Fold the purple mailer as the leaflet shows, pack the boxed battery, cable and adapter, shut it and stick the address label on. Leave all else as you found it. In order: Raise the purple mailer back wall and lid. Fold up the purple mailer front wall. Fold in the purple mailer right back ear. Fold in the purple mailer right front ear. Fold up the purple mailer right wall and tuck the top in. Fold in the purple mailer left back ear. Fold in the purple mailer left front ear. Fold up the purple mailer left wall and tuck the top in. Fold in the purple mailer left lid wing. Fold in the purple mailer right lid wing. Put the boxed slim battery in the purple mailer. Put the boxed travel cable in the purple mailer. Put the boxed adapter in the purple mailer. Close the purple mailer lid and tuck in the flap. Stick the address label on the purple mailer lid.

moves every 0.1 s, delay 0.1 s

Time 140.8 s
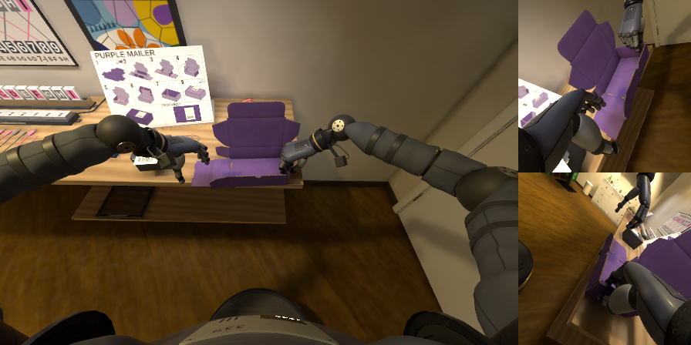C552 R525630350488599502401488498000t516541623i517559624m507545563r489543556l478542551e607574295 L451610337500600499440499420075t515499625i520408626m504408626r487407622l472406607e371562271 E500552

R508504488499503500500 L476500500504504498500
R507504490499503500500 L481500500503503498500
R505504493 L487500500502502498500
R503504496 L494500500501502499500
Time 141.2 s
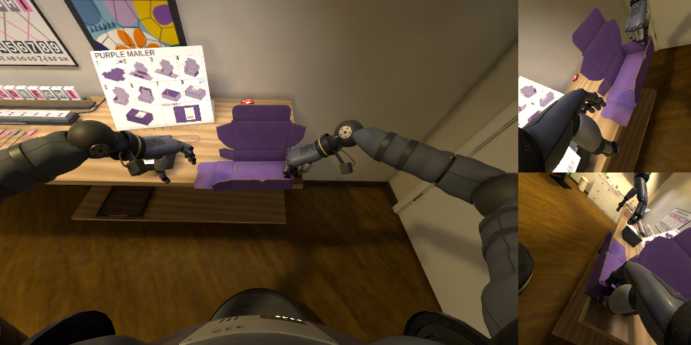C552 R528630346488599503401488503000t516541623i517559624m507545563r489543556l478542551e612573291 L441610337504600505436506424075t515499625i520408626m504408626r487407622l472406607e366560261 E500552

hold
L500501500
hold
hold
hold
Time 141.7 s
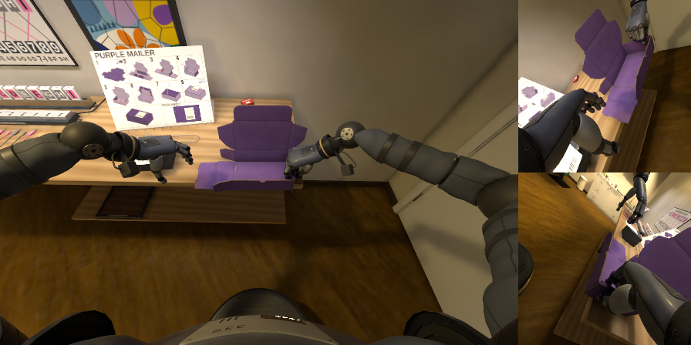C552 R528630345488599503401488504000t516541623i517559624m507545563r489543556l478542551e612573291 L439610337505600505434507425075t515499625i520408626m504408626r487407622l472406607e366559260 E500552

L501500500
L501500499
hold
Rt505528486
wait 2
R500500500500500500500
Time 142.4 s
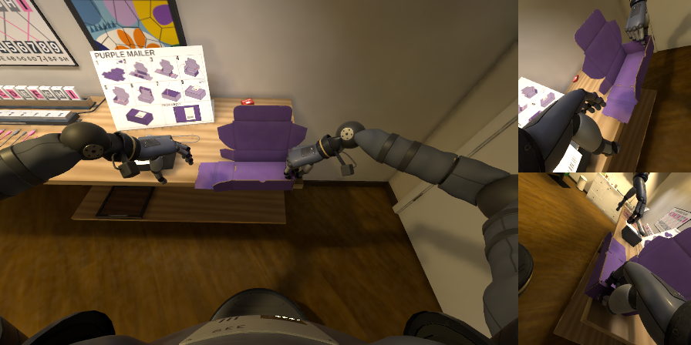C552 R528630345488599503401488504000t516541623i517559624m507545563r489543556l478542551e612573291 L439610337505600505434507425075t515499625i520408626m504408626r487407622l472406607e366559259 E500552

hold
hold
hold
R500499500
hold
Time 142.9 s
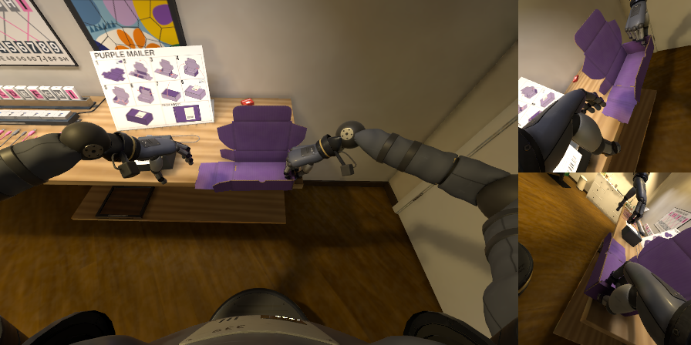C552 R528630345488599503401488504000t516541623i517559624m507545563r489543556l478542551e612573290 L439610337505600505434507425075t515499625i520408626m504408626r487407622l472406607e366559259 E500552

hold
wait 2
R501503499t502515494i502486494
R501504499t499500500i500499500
Rt500498500i500501500
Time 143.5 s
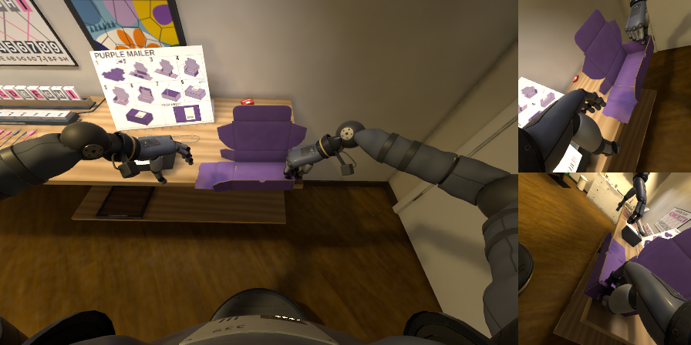C552 R528630345488599503401488504000t516541623i517560624m507545563r489543556l478542551e612573290 L439610337505600505434507425075t515499625i520408626m504408626r487407622l472406607e366559259 E500552

R500502500t500497500i500502500
Rt500497500i500503500
R500500501t500487500i500509500m500500502r500499502l500499501
R500498501t499485501i499511501m500497505r500500504l500500503
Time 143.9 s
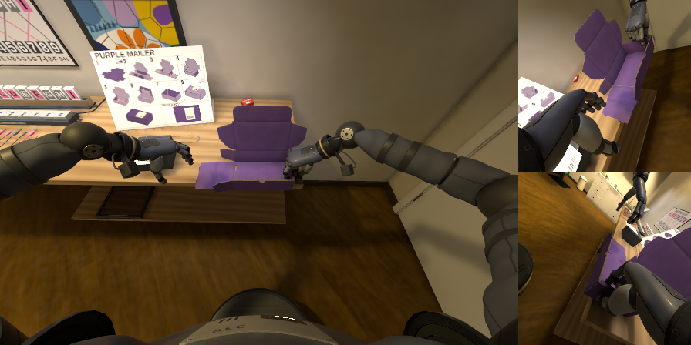C552 R528630345488599503401488504001t516538624i517562624m507545563r489543556l478542551e612573291 L439610337505600505434507425075t515499625i520408626m504408626r487407622l472406607e366559259 E500552

R499495502500500499500i499508501m499499509r500499505l500499504
R498488501499499498500i499502501r500499503l501497504
R496481501499498497500m500501506r501497504l501498505
R492477504499498496500t500499500r501498504
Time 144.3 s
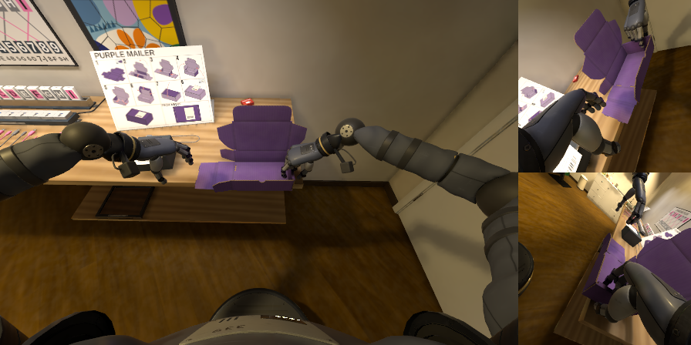C552 R528626346490599502401490503019t515523624i516572625m506543571r490542561l478539556e611571292 L439610337505600505434507425075t515499625i520408626m504408626r487407622l472406607e365559259 E500552

R487478507499498495500m500500502r500499504
R478483512499498495500l500500502
R470491517499499496500
R470502517500500497500r500500501e470496522
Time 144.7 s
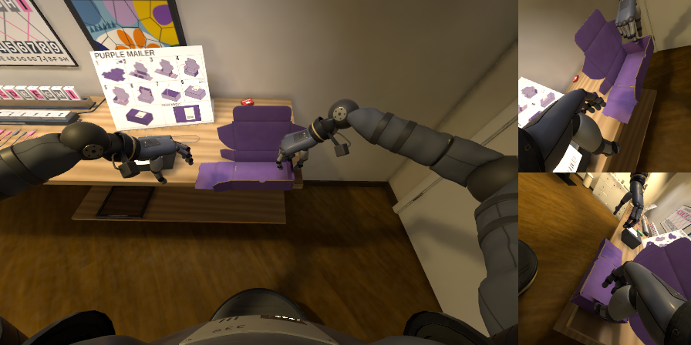C552 R522619349496600500400496500020t515523624i516571626m506543574r490540565l478539559e606568298 L439610337504600505434507425075t515499625i520408626m504408626r487407622l472406607e365559259 E500552

R476512514500500497500
R487522508l501500500
R495532503
R499534500
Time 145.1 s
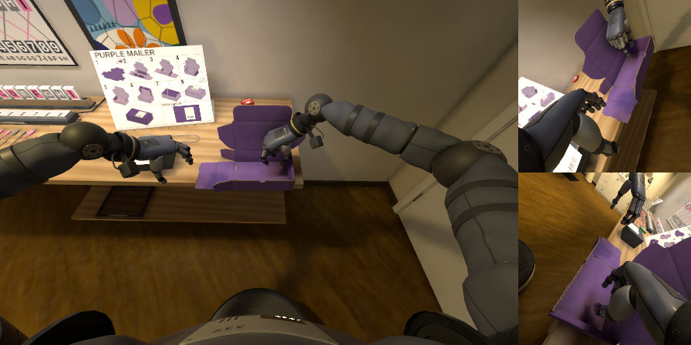C552 R512623355500600499400500500020t515523624i516571626m506543574r490540566l478539560e595568305 L439610337505600505434507425075t515499625i520408626m504408626r487407622l472406607e366559259 E500552

R500530500
R500523500501500500500 L500500500
R500516500
R501515499i499501500
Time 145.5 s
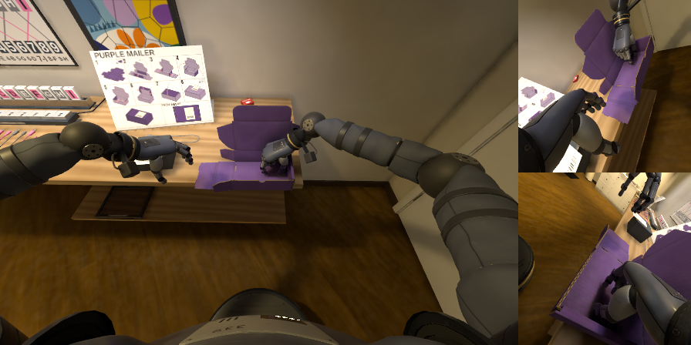C552 R512635355500600500400500500020t515522624i516570625m506543574r490540566l479539560e592575305 L439610337505600505434507425075t515499625i520408626m504408626r487407622l472406607e365559259 E500552

R502517499
R502518500i499502500
hold
hold
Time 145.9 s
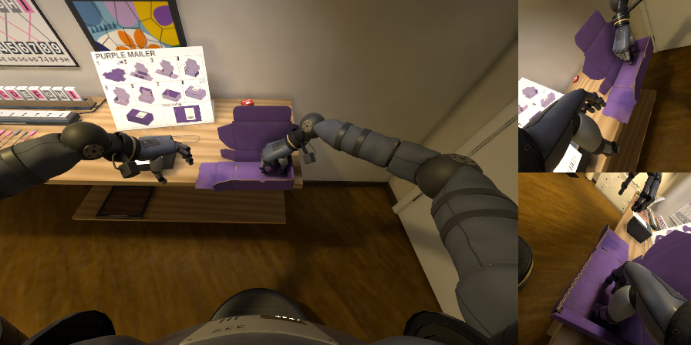C551 R511635356500600501400500500021t515521624i516570625m506543574r490540566l479539560e592575306 L439610337505600506434507425075t515499625i520408626m504408626r487407622l472406607e366559261 E500552

Rt500506500i500497500m500500499r500500499l500500499
Rt501510499i501492499m500500497r500500497l500500497 Li501499500l501501501
Rt501513498i501490498l501500497 Lt516493501i501491498m500496500
Ri501490498m500500497r500500497 Lt545467494i502478494m500485500r499490499l499498499
Rt500513498m500500497r500500497l501501497 Lt556440478i504459480m500461493r498476495l495488494
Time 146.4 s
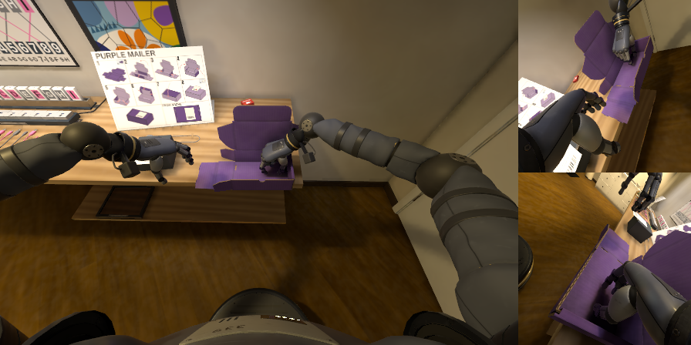C551 R512635356500600501400500500019t516521624i516566624m506543571r490540563l479539557e592575306 L439610337505600506434507425076t518498625i521406625m504407626r487407622l473407608e366559261 E500552

Rt500512498m500500497 Lt538422459i505461477m500453485r496457483l491478487
Rm500500497r500500497 Lt500427455i504474481m500461481r496463482l490475482
Rm500500497r500501497l500500498 Lr498479486l491478481
Rm500500497l500500498 Lt485479486i501495495m500492493r499492493l496490491
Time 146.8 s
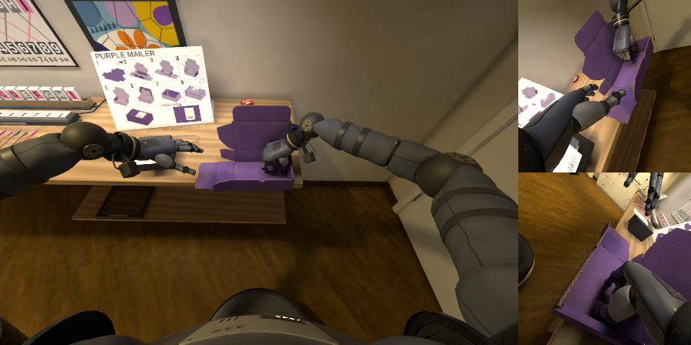C551 R512635357502600501400502501011t516525623i517559623m506543568r490540560l479540555e591575306 L439609337504600506434507425044t575419589i526362603m504359613r484366608l465390598e365559261 E500552

R498516498m500500497r500501498l500500498 Lt492494498i501501501m500505505r500497496
Rm500501498r500501498l500501498 Lt494506509i502511510m500548521r501522514l500505504
Rm500501498 Lt488514515i502521517m501596500r505579513l506545517
Rr499501499 Lt480520516i501526518m501597454r507601474l514578496
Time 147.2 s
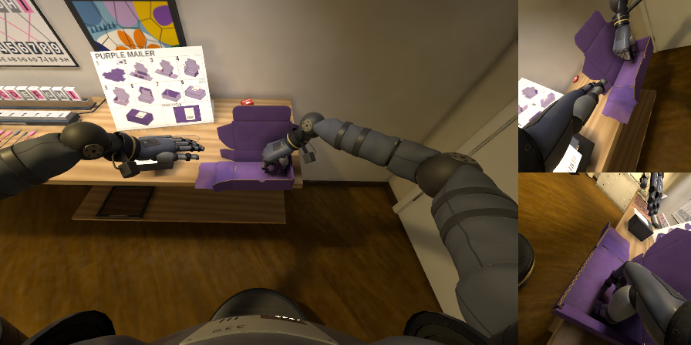C551 R512635356502600501400502501011t516525623i517559623m506544564r490541558l479540552e591575306 L439609337504600506434507425022t558400579i528362603m504364617r483363605l461381590e365559260 E500552

Rm500501499r499501499l500501499 Lt476515510i501519511m501559441r506574445l516573463
Lt481506503i500509505r503527444l517537453
Rr500502499 Lt488505500i500504502l506505467
Li500503501m500500494l499500488
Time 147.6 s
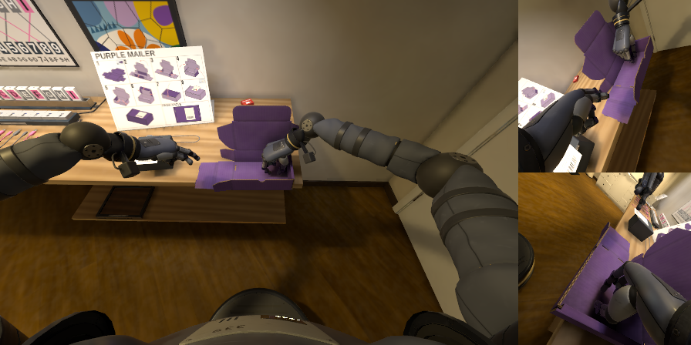C551 R512635356502600501400502501012t516525623i517559623m506545563r490542556l478542551e591575306 L439609337504600506434507425000t543415596i529387620m505461569r490462563l479463562e365559260 E500552

Rt500508499i500502500 L499503504m500499495
Rt499505500i499504501 L499507512498500497500t498511499l500500498
Rt499503500i499506501m500500501r500500501l500500501 L499513522495499495500t499506501
Rt499497501i499511502m500499508r500498507l501498506 L499521535493499492500t499503500
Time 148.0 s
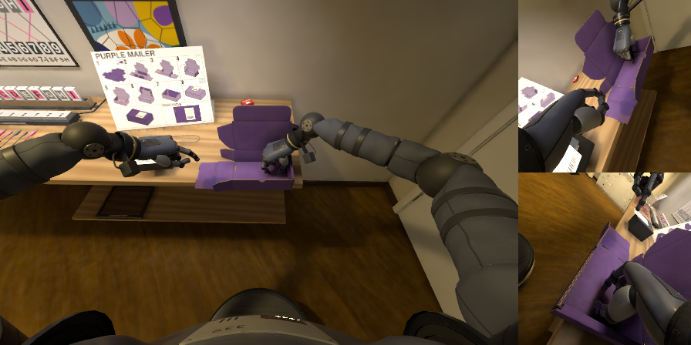C551 R512635357502600501400502501013t516525623i516561623m506545563r490543556l478542551e591575306 L439610339506600505435508425000t533419594i529390621m505460564r490462559l478463555e366560262 E500552

Rt499497501i499512502 L499527543492499490500
Ri499512503 L500519531494499493500
Rt498498502i498512503r500500502l500500502 L500508512498499497500
Ri498512503m500500502r500500502l500500502
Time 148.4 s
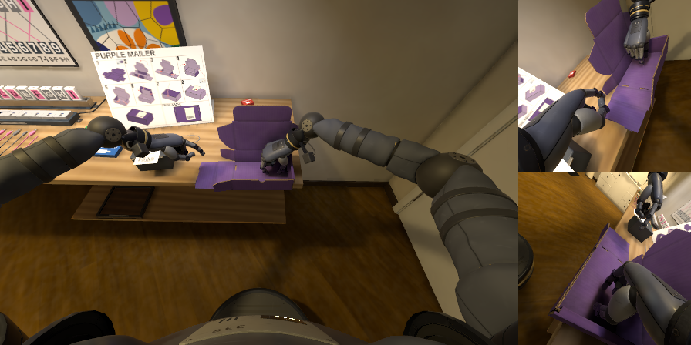C552 R512635356501600501400501500018t516522624i516566624m506544570r490541562l479540556e592575305 L440619352518598494436507423000t532422594i529390621m505460564r490462559l478463554e371566271 E500552

Rt497499501i497514502m500500502r500500502
Ri498514502m500500502r500500502l500500502
R500502503500500500500m500500502
Ri498514501r500499501l500499501
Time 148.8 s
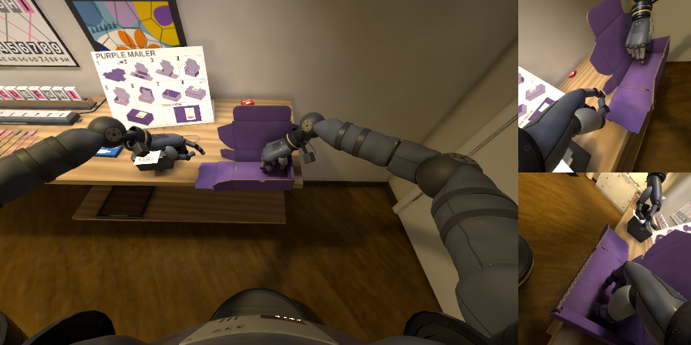C551 R512635356500600501400500500019t515522625i515568625m507544572r490541564l478540559e592575306 L440619352518598495437508423000t532422594i529390621m505460564r490462559l478463554e371566272 E500552

Rt499500500i499511500m500500502r500499501
Rt501501500i500503500
R500503499i500501500
Ri500499500 L500501501
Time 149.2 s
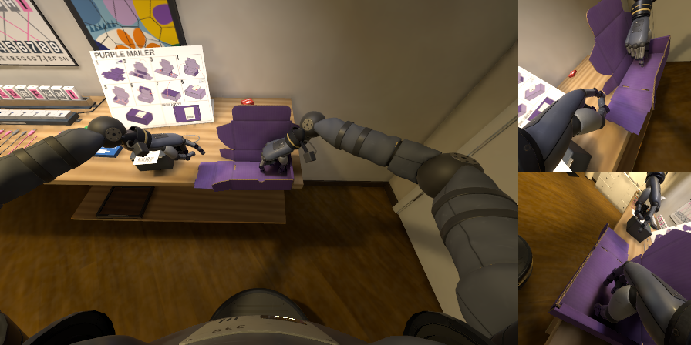C552 R512635356500600501400500501024t514522625i514578626m507544574r490540566l478539560e592575305 L440619352518598495437508423000t532422594i529390621m505460564r490462559l478463554e371566271 E500552

R500509497499499499500i500498500 L501509514498500497500
R501517494498499500500t501501499i500497500 L503521531496500494500
R502519494i501496500 L508528541496500495500
Ri502496500 L514529542497499497500
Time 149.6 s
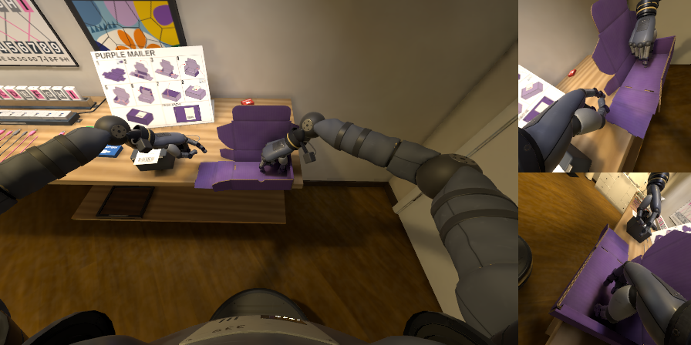C552 R511635356499600501400499500025t512520625i513576626m507544574r490540566l478539560e592576305 L440623358523597492437509423000t532422594i529390621m505460564r490462559l478463554e375570276 E500552

R503519495t504504500i502495500 L520524531
Rt505505500i502494500 L526517517
R503519495498499498500 L526510504
Rt506506500i503493499 L523507494e503500503
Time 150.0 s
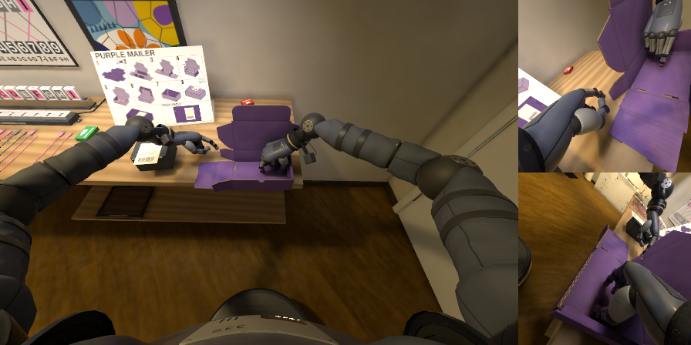C552 R511635356499600501400499501025t512520624i514576626m507544574r490540566l478539560e592576305 L449632371526596490438508422000t532422594i529390621m505460564r490462559l478463554e386577288 E500552

Ri503492499 L514505485e493497494
Ri503491499 L504502477e485495486
Rt507507500i502491499 L501501471
Rt507508500i502490499 L505501470
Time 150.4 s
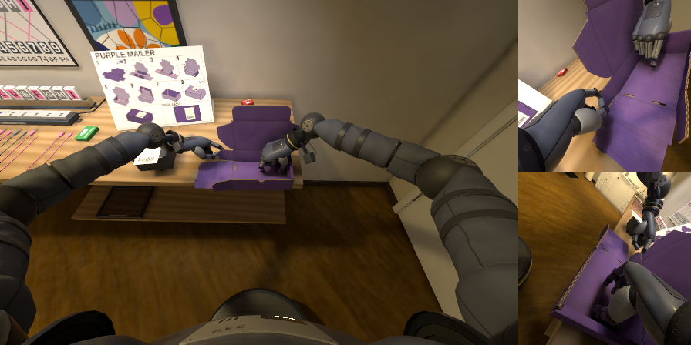C552 R511635356499600501400499500025t513520624i515575625m507544574r490540566l478539560e592576305 L455634364525596490438508422000t532422594i529390621m505460564r490462559l478463554e384576286 E500552

Ri502489499 L513502474i500501501
Rt508509500 L522502479
Rt509510500i502489499 L528501488i501503501
L532501499
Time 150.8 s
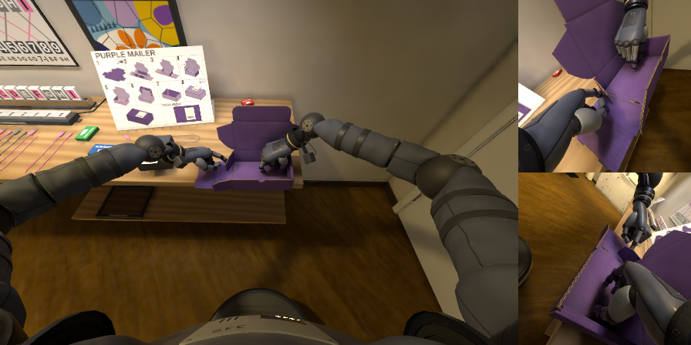C552 R511635356500600501400500500024t513519624i515573625m507544574r490540566l478539560e592576305 L462634352525596491439508422000t532422594i528390622m505460564r490462559l478463554e381576282 E500552

Rt509511500 L530501510
Rt510510499 L526501517
Rt510509499i500497500 L517501518
Rt510508499i499501500 L509501513i501498499
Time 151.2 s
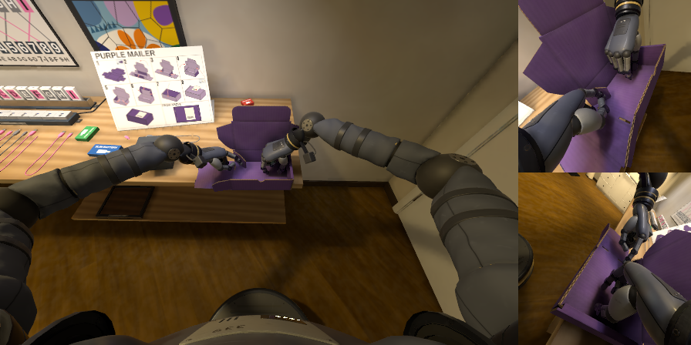C552 R512635356501600502400501500016t513523625i517564624m507544575r490540566l478539560e592575306 L472634355525596490438508422000t532422594i529392622m505460564r490462559l478463554e387578288 E500552

Rt511508499i499502500 L504501508i501497499
Ri499504501 Li500497499
Rt512508499i499505501
Rt512507499i498506501
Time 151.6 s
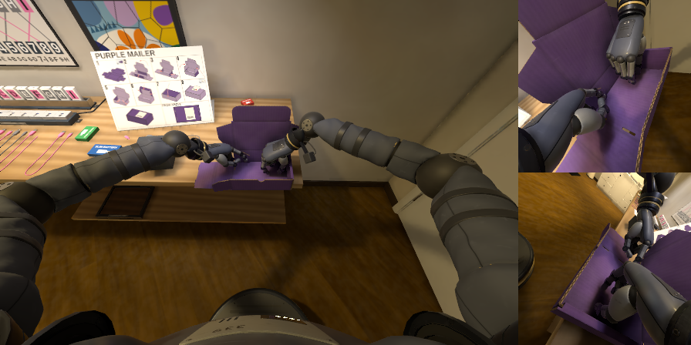C552 R512635356501600502400501500016t513523624i516564624m507544575r490540566l478539560e592575306 L475634358525596490438508422000t532422594i530391621m505460564r490462559l478463554e390579291 E500552

Rt513507499i498508501
Ri498509502 Li499498500r499500500
Ri498510502
Rt514506500i498511502
Ri498512502
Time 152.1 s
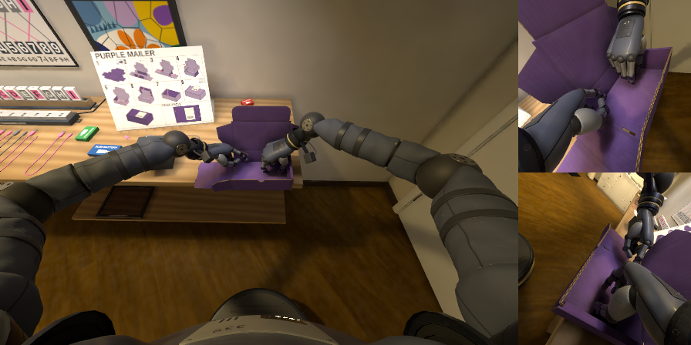C552 R512635356501600501400501499015t515525624i516565624m507544575r490540566l478539560e592575306 L475634358525596490438508422000t532422594i529390622m505460564r490462559l478463554e389579291 E500552

Rt512504500i498513502
Ri498514502 L496500499i499499499
Rt511502500i498515502 L492499493e491494494
L488495487
Rt510501500i498517502 L483489484
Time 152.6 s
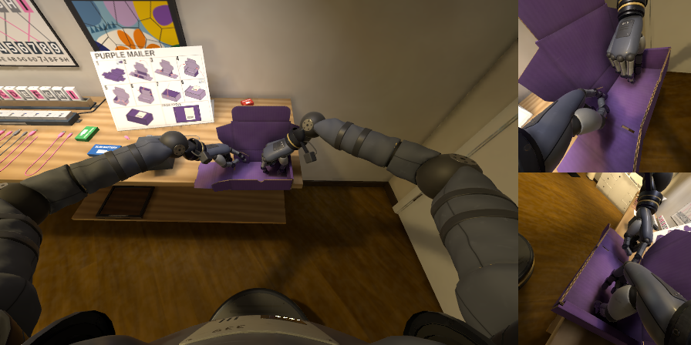C552 R512635356501600501400501499014t517526624i516566625m507544575r490540566l478539560e591575305 L473633356525596490438508422000t532422594i528390621m505460564r490462559l478463554e387577289 E500552

Rt509500500i497517501 L483482486i500499499
Ri497518501 L485477489i501500500
Rt508499500i497519501 L490478494i501501500
Rt508498500i498518501 L494483498
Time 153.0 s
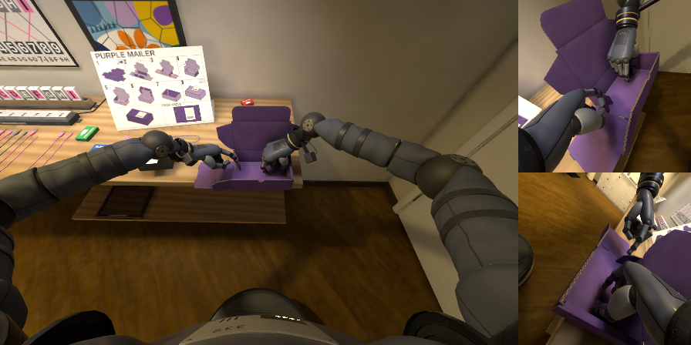C552 R512635356500600501400500500017t517525624i515569625m507544575r490540566l478539560e592576305 L466624349525596491438509422000t532422594i529389621m505460564r490462559l478463554e379572282 E500552

Rt507498500 L497491500
Rt506497501
Ri498518501
Rt505496501
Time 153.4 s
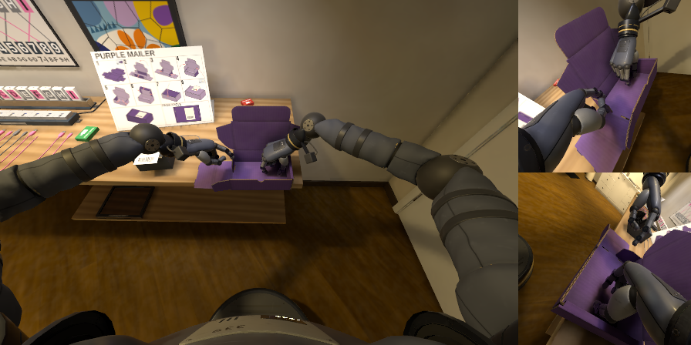C552 R512635356499600501400499500017t518525624i515570625m507544575r490540566l478539560e592576305 L465620348525596491438508422000t532422594i529390621m505460564r490462559l478463554e378570281 E500552

Rt504496501i499516501
hold
Rt503496501
Rt502495502 L499502503
Ri500514502 L499503504
Rt502495502
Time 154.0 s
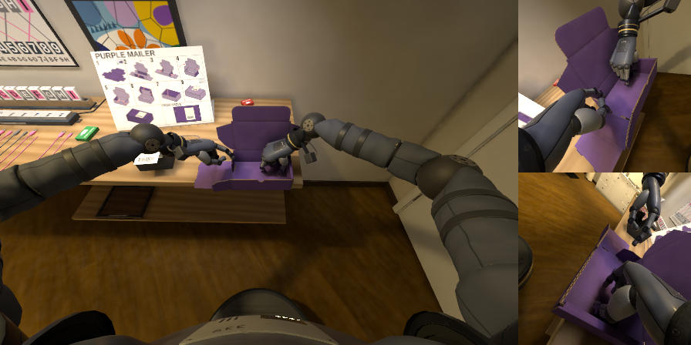C552 R512635356499600501400499500020t518524624i514574625m507544575r490540566l478539560e592576305 L465621348525596490438508422000t532422594i529390621m505460564r490462559l478463554e378570281 E500552

Rt501495501i500509501
Ri500509501
Ri500508500 L499501502500501500500
Rt500495500i500507500 L495501500499503500500
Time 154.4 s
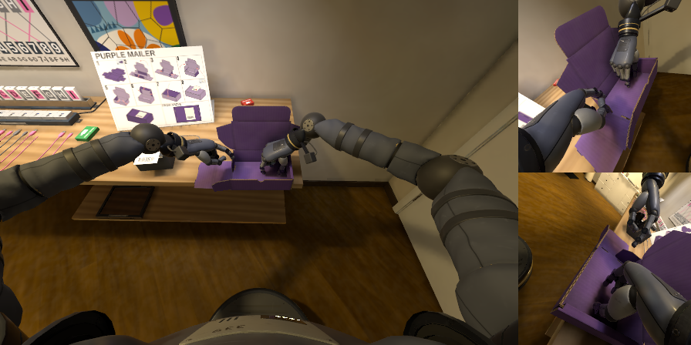C552 R511635356499600501400499500022t517523625i514576627m507544575r490540566l478539560e592576305 L465621348525596490438509422000t532422594i529390621m505460564r490462559l478463554e378571282 E500552

Ri501506500 L491500498498506501500
Rt499495501i501505500 L486499495497511501500
Rt499495501i501505500 L483497492496515501500
Ri501504500 L480497490495517501500
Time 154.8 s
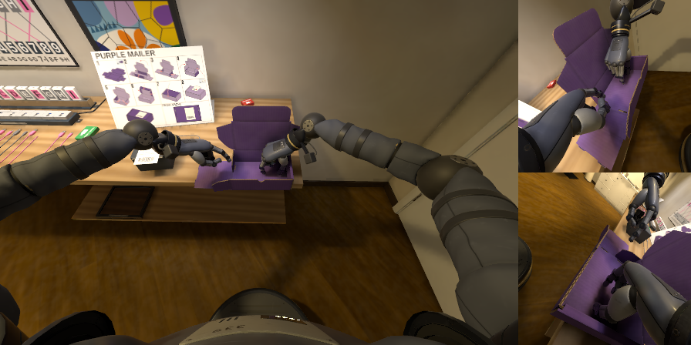C552 R511635356499600501400499500023t517522624i514576626m507544575r490540566l478539560e592576305 L460620346523596485429506430000t532422594i529390621m505460564r490462559l478463554e377570280 E500552

Rt498495501i501503501 L479497489495518502500
Ri501502501 L479497490495519502500
Ri501501501 L480497490495518502500
Ri502501500 L482499488495517502500e500495502
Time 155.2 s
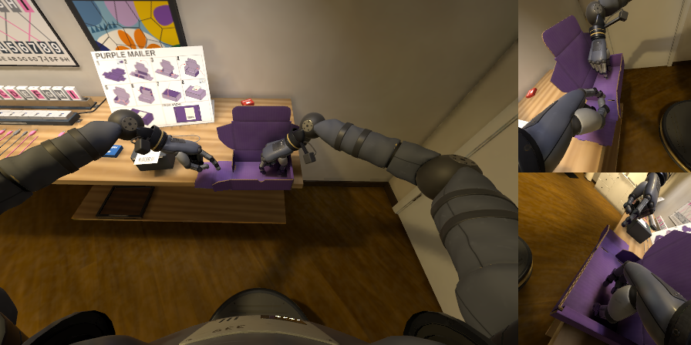C552 R511635356499600501400499500023t517521625i514575626m507544575r490540566l478539560e592576305 L451618340514595473412500452000t532422594i529390621m505460564r490462559l478463554e376569279 E500552

Rt497497500i501500500 L484504486495515502500
Ri502499500 L490514482496511501500
L498524480498506501500
Rt497498501i502498501 L507528488499503501500
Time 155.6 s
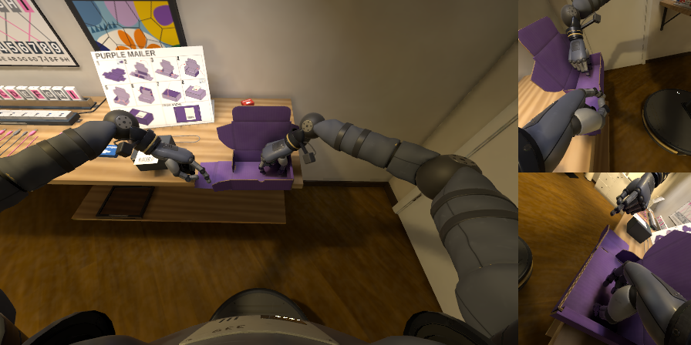C552 R511635356499600501400499501024t516521624i515575625m507544575r490540566l478539560e592576305 L445623330506594466405496470000t532422594i529390621m505460564r490462559l478463554e375569277 E500552

L513528501
Ri502497500 L514524513
Rt496499501 L512519521
Ri502496500 L508513528
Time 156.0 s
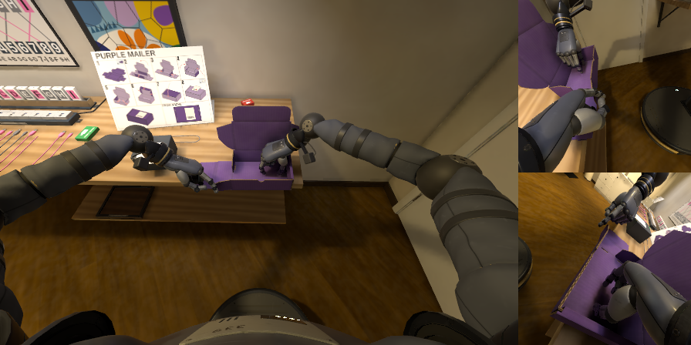C552 R511635356499600501400499501023t516521625i515574626m507544575r490540566l478539560e592576305 L450632332506594466404495471000t532422594i529390621m505460564r490462559l478463554e378573280 E500552

Rt496499500i501495500 L506507532i499501501
Rt496500500 L511503532e520501522
Ri501495500 L519502528
L526501519i499499500
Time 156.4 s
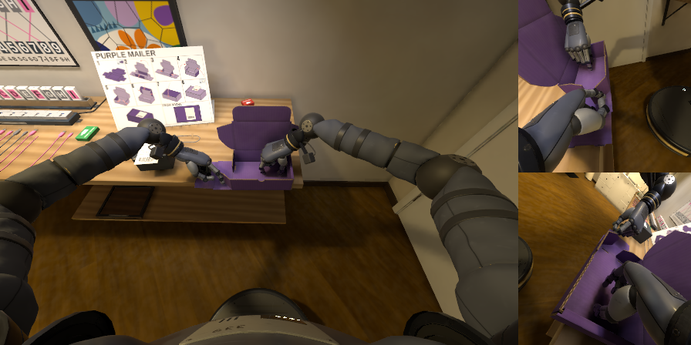C551 R511635356500600501400500500023t515520625i515573626m507544575r490540566l478539560e592576306 L455634345506594466404495471000t532422594i529392622m505460564r490462559l478463554e389576292 E500552

L530501509i499497499
Rt496502500 L530501499
Ri501495499 L528501491
Ri501494499 L520501488i501496498
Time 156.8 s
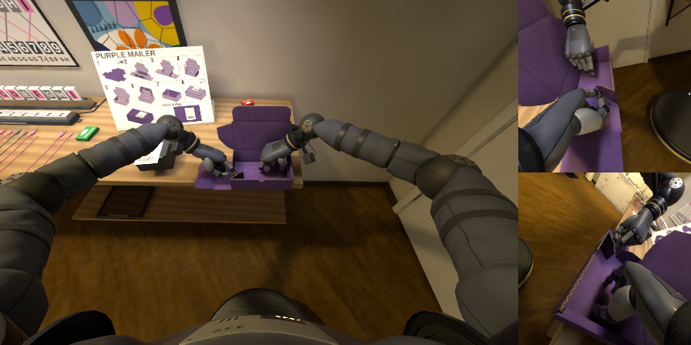C551 R511635356500600501400500500023t515520625i515573626m507544575r490540566l478539560e592576305 L468634345505594466404495471000t532422594i527391622m505460564r490462559l478463554e394578295 E500552

Rt497503499 L513501490
L506502495i502498499
Ri501494499
Rt497504500
